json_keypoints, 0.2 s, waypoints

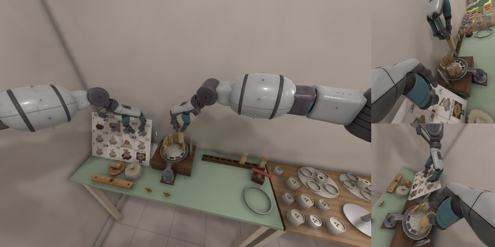R 666 91 309, 1 3 -100, 41 91 3, 2, tips 21 46 153, 34 69 154, 9 69 154. L 683 339 263, 1 0 -100, -62 78 0, 20, tips 22 -38 153, 33 -78 154, 9 -78 155. Base. Head 6 38. Camera 156 10 746, 78 8 -62, 11 -99 0
{"right": {"points": [664.8, 87.1, 429.1, 661.7, 80.3, 308.8, 671.0, 100.8, 309.5], "thumb": [21.1, 46.0, 152.6], "index": [33.6, 69.1, 154.1], "middle": [9.1, 68.6, 154.0]}, "left": {"points": [682.5, 338.8, 383.4, 670.7, 354.2, 263.3, 695.5, 323.1, 263.5], "thumb": [21.6, -37.8, 152.9], "index": [33.3, -77.8, 154.3], "middle": [9.3, -78.1, 154.8]}, "base": [0.0, 0.0, 0.000], "head": [0.106, 0.667]}

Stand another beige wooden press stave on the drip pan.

{"right": {"points": [665.0, 85.5, 381.1, 662.4, 80.5, 260.8, 670.5, 98.8, 261.5], "thumb": [23.2, 65.4, 145.1], "index": [31.7, 59.5, 150.5], "middle": [8.1, 58.8, 149.2]}, "left": {"points": [681.6, 338.0, 383.6, 669.7, 353.5, 263.6, 694.7, 322.2, 263.7], "thumb": [21.5, -37.8, 152.8], "index": [33.4, -78.6, 154.2]}, "base": [-0.1, 0.1, 0.000]}
